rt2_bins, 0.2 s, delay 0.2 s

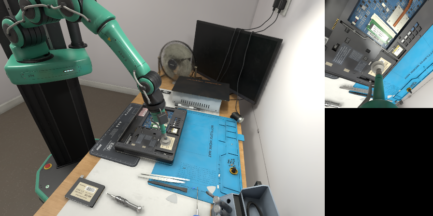R 511 394 24, 20 19 -96, 1 98 19, 0. Camera 932 135 548, -72 39 -57, 46 89 3

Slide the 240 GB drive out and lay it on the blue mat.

0 131 125 128 128 128 128 255
